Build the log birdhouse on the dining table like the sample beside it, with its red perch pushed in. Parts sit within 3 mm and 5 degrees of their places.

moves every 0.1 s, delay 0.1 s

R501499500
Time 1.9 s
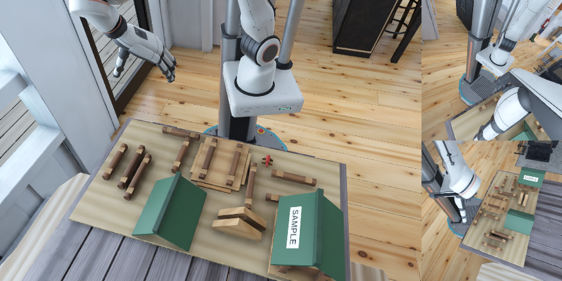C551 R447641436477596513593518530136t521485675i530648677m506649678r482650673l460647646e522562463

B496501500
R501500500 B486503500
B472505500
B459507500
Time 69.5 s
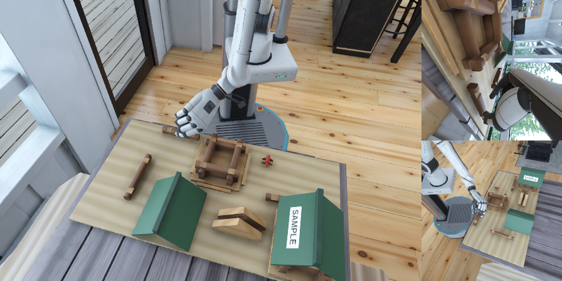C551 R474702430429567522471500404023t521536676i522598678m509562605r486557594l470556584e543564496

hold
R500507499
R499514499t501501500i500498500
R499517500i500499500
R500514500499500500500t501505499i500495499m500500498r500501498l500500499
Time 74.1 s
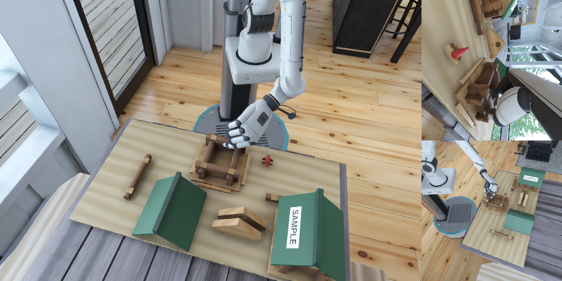C551 R518699410429567518472496404006t521547676i523585678m510564590r486560580l469559573e562567489

R499499501499500499500t499500500i500499500
Rt500499500i500501500
R499499501500500501500t500499500i500502500
Rt500498500i500502500
R500499500t500498500i499503500
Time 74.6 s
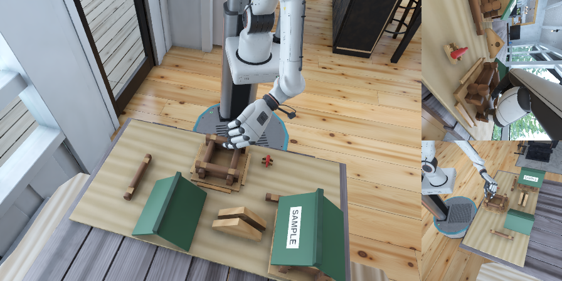C551 R518699410429568518472496404009t521545677i523586678m510564590r486560580l469559573e562567489

Rt500492500i499508500m500498504r500500504l501498503
R500499501t500491500i499510500m500496506r500498505l500498504
Rm499499510r501496506l501497508
Rm499500506r500498508
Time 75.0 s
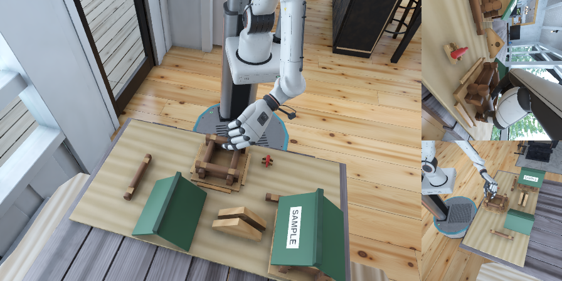C551 R518699410428567518472496404019t521538677i522594678m510561593r486559583l469558575e562567489

R500495501m500500504l500500504
R500485501m500500503r500501505l500500502
R501479500499500497500m500500503r500500503l501500503
R502479498495499491500m500500503r500500503l501500502
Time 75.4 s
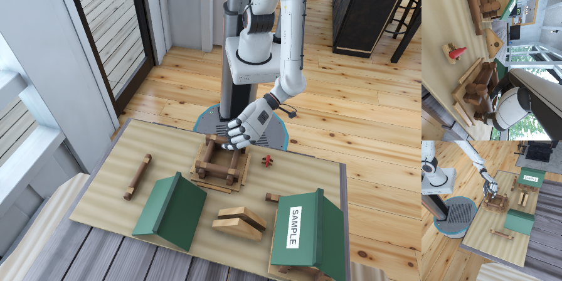C551 R518696410428567518472496404023t521535677i522598678m509561600r486557591l469556582e562566491

R503484493493498487500m500500503l501500502
R506488488492498486500m500501503
R509492484491498485500
R510494482491498484500
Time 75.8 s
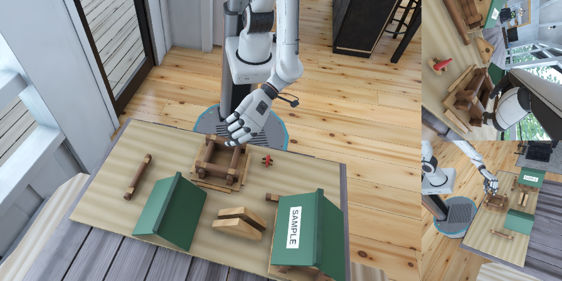C551 R520690407440579510473491404024t521535677i522598678m509561604r486557594l470556584e558561501

R511495480492498484500
R512496478493498484500
R512497477493498483500
R512498475494498482500m500500501
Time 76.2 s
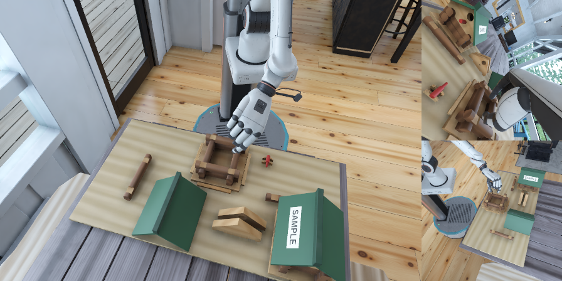C551 R526689397459591498473486405024t521535677i522598678m509561605r486557594l470556585e556560505

R513500475495498483500
R513501474495498483500
R514501473496498482500
R513502473497498482500
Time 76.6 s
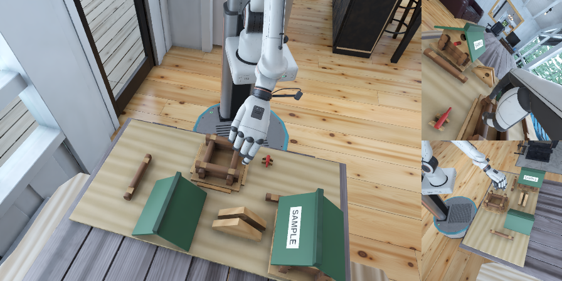C551 R533690385484598490472485405024t521535677i522598678m509561605r486557594l470556585e553561501

R514503473498498482500
R514504472499498482500
R513504471499497482500
R513505471500497483500
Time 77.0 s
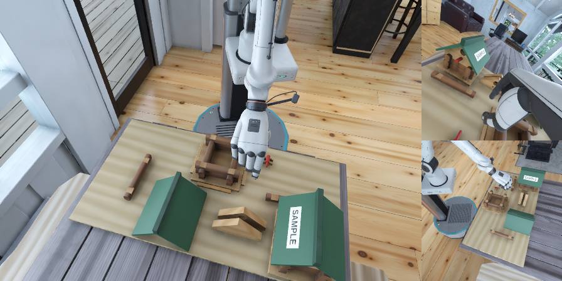C551 R540692373510599487471490405024t521535677i522598678m509561605r486557594l470556585e550565492

R512507472501497483500
R512511474501497483500
R509514479500497485500
R505514486499498489500
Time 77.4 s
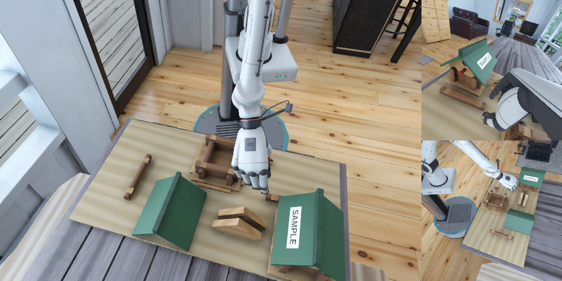C551 R547696362535593490475499403024t521535677i522598678m509561605r486557594l470556585e545573480

R502509494
R500504498499500498500
hold
hold
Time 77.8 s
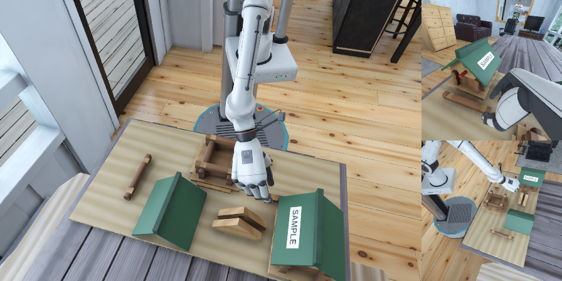C551 R549701358544589490477501403024t521535677i522598678m509561605r486557594l470556585e542578474

hold
R501507501500501500500
R501515502t501503500i500496500
R501520502i500497499
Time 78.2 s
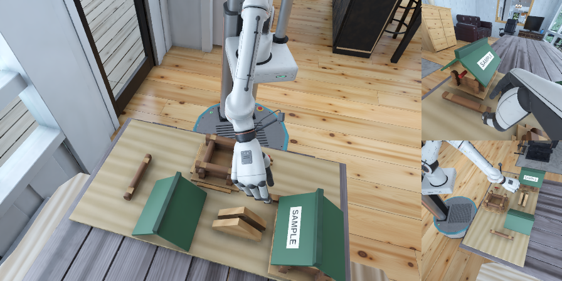C551 R549702358545589489476500403024t521535677i522598678m509561605r486557594l470556585e542579474

R500517501500500500500t501507499i501493499m500501497r500501497l500500498
R500511501t500504500i500495500m499501500r499500500l500499500
R500505501t500508500i500491500r500500501
R500502501t499500500i499500500r500500501
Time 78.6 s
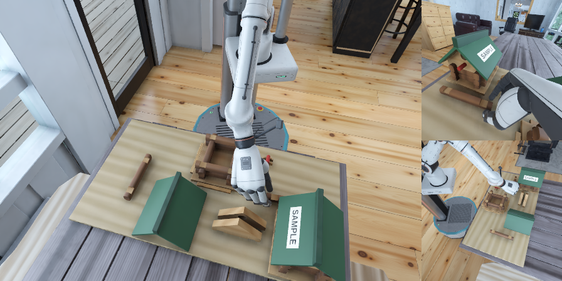C551 R549709358545589490476501403015t522540676i522592678m509562604r486557592l470556583e541582470

Rt500507498i500494498m500500498r500501498l501501498
Rt500502500i500496500m500500501r500501500l501500500
Ri500498501r500500501l500500501
Rt500498500i500502500m500500501l500500501
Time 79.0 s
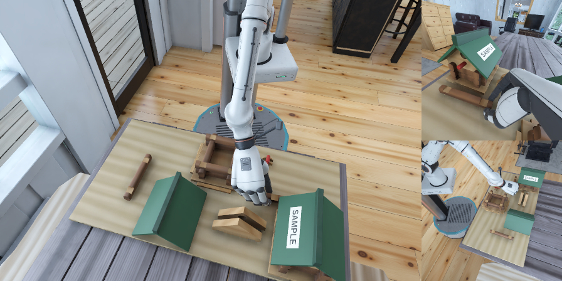C551 R549710358545589490476501403008t522545676i522587677m509562604r486558593l470556583e541583470

Rt500505498i500496498m500500497r500500497l500501498
Rt501513497i502488496m500499495r500500496l501501496
R500499503t501515497i502487497m500500495r500500496
R501499506t501513497i502488497m500500495r500500496l501501496
